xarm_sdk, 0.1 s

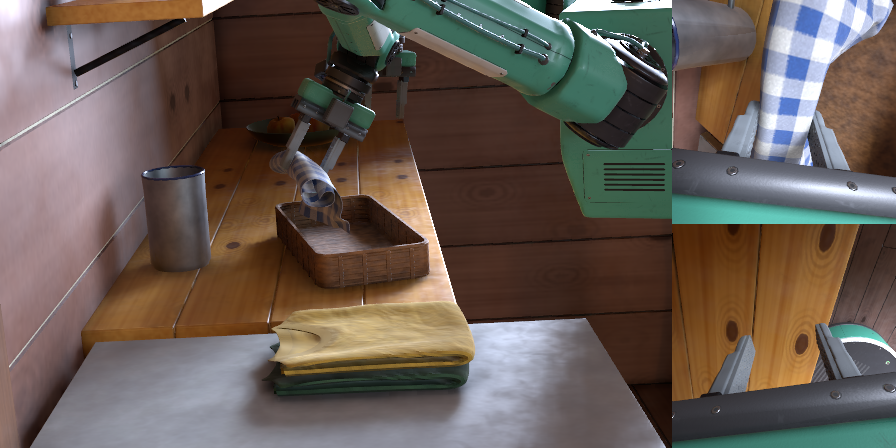R 553 -422 919, 9 2 -100, -81 -58 -9, 60. L 517 189 935, 45 26 -86, -74 -43 -52, 45. Base. Camera -13 1717 1261, 29 -92 -25, -96 -29 -6
right.set_servo_cartesian([553.1, -421.7, 919.2, -175.1, -1.8, -54.7])
right.set_gripper_position(461)
left.set_servo_cartesian([516.6, 188.9, 934.7, -149.0, 0.1, -60.1])
left.set_gripper_position(350)
base.move(0.0, 0.0, 0.0)

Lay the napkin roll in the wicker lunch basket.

right.set_servo_cartesian([553.2, -421.7, 919.3, -175.1, -1.8, -54.7])
left.set_servo_cartesian([514.0, 200.1, 934.9, -148.2, -0.2, -59.2])
left.set_gripper_position(304)
base.move(0.1, 0.0, 0.0)
